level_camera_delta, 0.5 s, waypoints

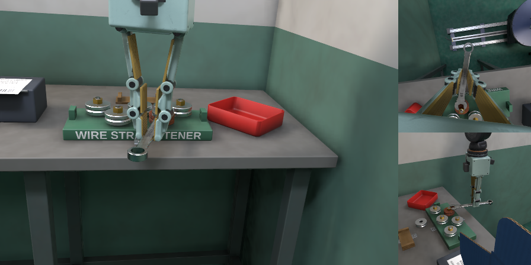R -67 233 600, 0 100 0, -99 0 12, 18. Camera 307, 3 37 93, 100 -7 0

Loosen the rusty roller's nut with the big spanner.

R498500511500500500482
